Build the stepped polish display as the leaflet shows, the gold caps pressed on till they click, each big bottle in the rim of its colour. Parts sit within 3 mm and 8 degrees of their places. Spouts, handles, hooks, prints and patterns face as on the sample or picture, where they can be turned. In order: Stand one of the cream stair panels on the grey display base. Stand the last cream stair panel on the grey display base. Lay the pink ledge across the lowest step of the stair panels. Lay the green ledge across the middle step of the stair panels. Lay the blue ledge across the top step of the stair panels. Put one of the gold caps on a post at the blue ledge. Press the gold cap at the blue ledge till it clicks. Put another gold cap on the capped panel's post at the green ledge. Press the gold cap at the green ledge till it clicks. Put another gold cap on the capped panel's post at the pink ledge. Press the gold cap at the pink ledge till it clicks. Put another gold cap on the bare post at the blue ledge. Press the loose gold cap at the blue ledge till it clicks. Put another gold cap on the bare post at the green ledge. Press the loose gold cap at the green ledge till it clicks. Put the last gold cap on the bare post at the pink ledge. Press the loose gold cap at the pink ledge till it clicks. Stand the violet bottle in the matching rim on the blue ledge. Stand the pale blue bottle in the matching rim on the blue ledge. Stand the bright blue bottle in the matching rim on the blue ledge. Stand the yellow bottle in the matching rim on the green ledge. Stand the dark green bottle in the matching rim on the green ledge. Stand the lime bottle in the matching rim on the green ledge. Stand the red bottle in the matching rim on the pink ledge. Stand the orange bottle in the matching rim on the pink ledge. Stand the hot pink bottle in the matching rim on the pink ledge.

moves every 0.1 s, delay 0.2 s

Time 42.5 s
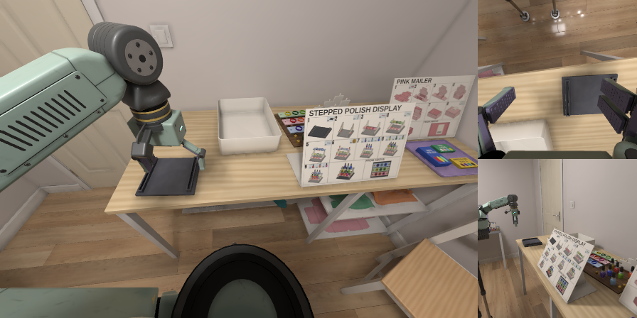C546 R458575316500600500400500505120e415541241

hold
B502499501
B506495505
B512489511
B519483517
B525478521
B530474525
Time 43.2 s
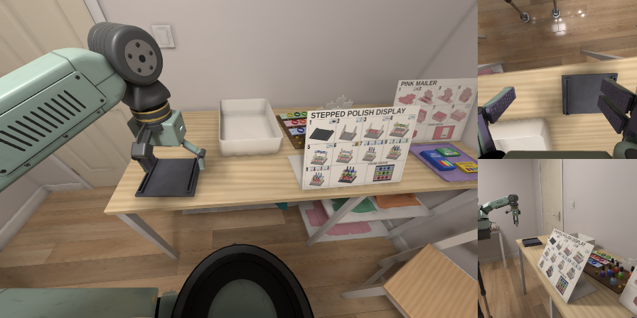C546 R458575316500600500400500505120e415541242

B535471530
B539467534
B543463537
B545462538
B549460541
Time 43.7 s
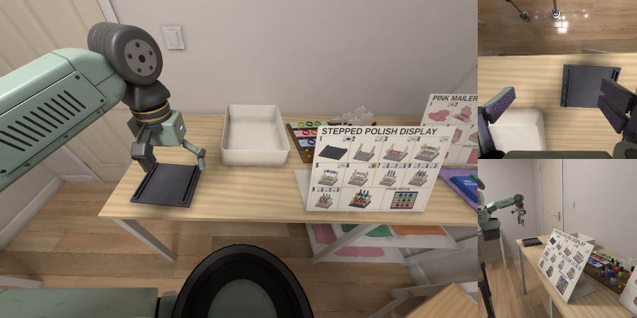C547 R458575316500600500400500505120e415541241

B550459542
B550458543
B549459542
B548461541
B548461541
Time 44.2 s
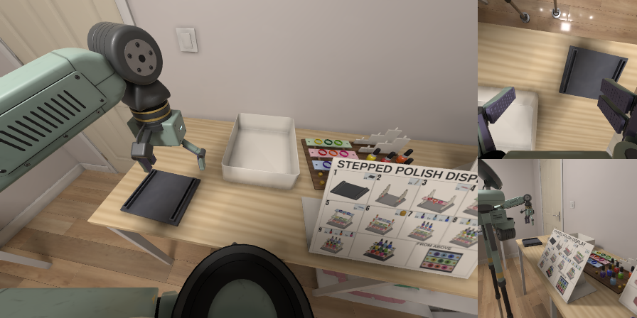C547 R458575316500600500400500505120e414541241

B545463538
B541465535
B535470530
B530474526
B525478522
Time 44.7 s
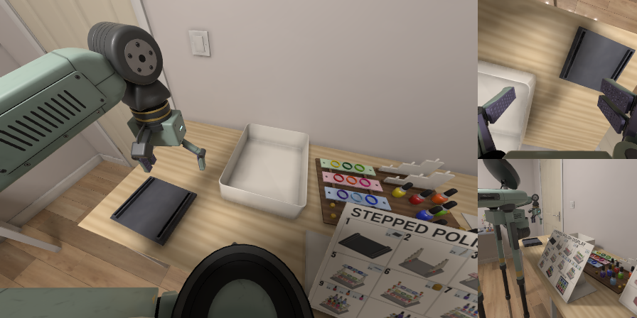C547 R458575316500600500400500505120e414541241

B520483517
B513488512
B507494507
hold
hold
